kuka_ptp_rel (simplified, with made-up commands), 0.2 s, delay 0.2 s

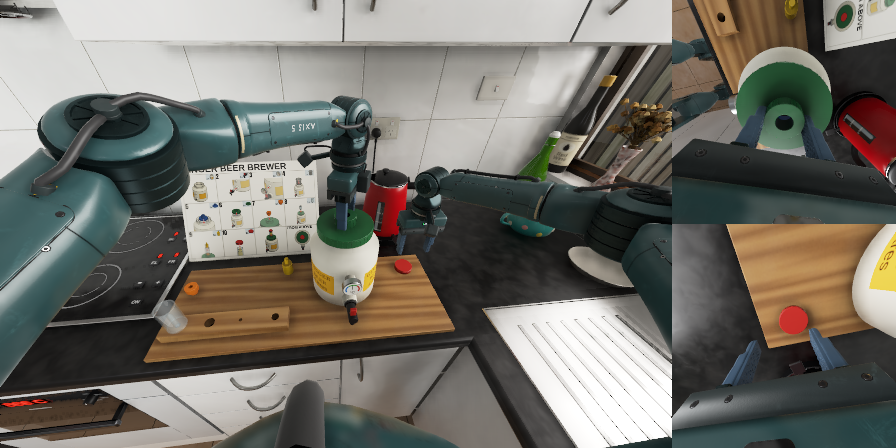R joints 89 42 -101 74 92 -78 32, 555 -281 89, 1 0 -100, 1 100 0, 69. L joints 108 -10 -109 50 -62 86 119, 522 -78 237, 0 0 -100, 90 -44 0, 49. Torso joints 493. Base. Camera 114 -9 534, 79 -9 -61, -11 -99 0

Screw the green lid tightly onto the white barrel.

L: PTP_REL {A1 -0.92, A2 0.36, A3 2.02, A4 0.30, A5 -2.23, A6 0.89, A7 -23.53}
L: GRIP(33.8)
